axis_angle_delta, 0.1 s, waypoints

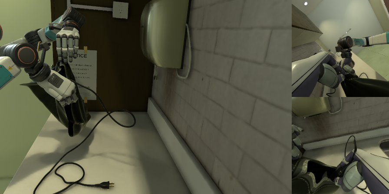R 383 -371 252, 28 66 -69, 74 -61 -28, 24, tips 11 25 123, 19 63 123, 3 64 124, -12 53 120, -27 55 107. L 378 -321 379, -12 -29 -95, 36 88 -31, 0, tips 14 -42 122, 22 -51 120, 4 -51 124, -13 -48 120, -28 -50 106. Camera 221 -1166 497, 51 81 -28, 86 -51 8

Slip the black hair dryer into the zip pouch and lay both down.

right position: 0.0 0.0 -0.1; rotation: -0.71 0.71 -0.04 0.5; gripper: 0.9; thumb: 1.0 4.8 -2.4; index: 0.0 -2.8 -1.1; middle: 0.2 -1.9 -0.8; ring: 0.0 0.1 0.0; little: 0.0 0.0 0.0
left position: 0.0 0.0 0.3; rotation: -0.77 -0.63 -0.11 0.1; gripper: 0.1; thumb: 0.7 -3.6 -2.5; index: -0.3 2.2 -1.1; middle: 0.2 1.6 -0.9; ring: 0.0 0.0 -0.1
